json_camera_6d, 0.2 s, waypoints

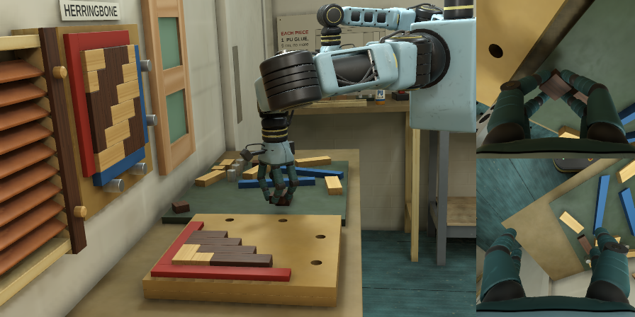R 289 -214 1660, 7 97 24, -64 23 -73, 112, tips 19 -66 131, 19 66 131, -19 66 131, -19 -66 131. L 94 87 1274, 6 97 25, -49 -19 85, 13, tips 19 14 130, 19 -15 130, -19 -16 130, -19 15 130. Base. Camera 462, -7 -97 -24
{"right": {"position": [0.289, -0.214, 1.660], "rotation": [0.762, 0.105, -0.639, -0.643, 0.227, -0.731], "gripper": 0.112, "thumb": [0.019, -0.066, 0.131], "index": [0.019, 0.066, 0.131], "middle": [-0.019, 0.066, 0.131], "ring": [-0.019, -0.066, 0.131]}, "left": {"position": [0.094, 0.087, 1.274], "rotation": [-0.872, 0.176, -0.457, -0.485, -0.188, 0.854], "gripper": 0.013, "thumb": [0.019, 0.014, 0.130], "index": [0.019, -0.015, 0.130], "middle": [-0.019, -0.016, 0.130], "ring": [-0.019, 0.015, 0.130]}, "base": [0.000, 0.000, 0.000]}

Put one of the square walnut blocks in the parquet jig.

{"right": {"position": [0.289, -0.214, 1.660], "rotation": [0.762, 0.106, -0.638, -0.644, 0.227, -0.731], "gripper": 0.112, "thumb": [0.019, -0.066, 0.131], "index": [0.019, 0.066, 0.131], "middle": [-0.019, 0.066, 0.131], "ring": [-0.019, -0.066, 0.131]}, "left": {"position": [0.084, 0.066, 1.258], "rotation": [-0.946, 0.133, -0.295, -0.318, -0.212, 0.924], "gripper": 0.000, "thumb": [0.018, 0.008, 0.128], "index": [0.019, -0.005, 0.126], "middle": [-0.019, -0.005, 0.126], "ring": [-0.019, 0.004, 0.126]}, "base": [0.000, 0.000, 0.000]}
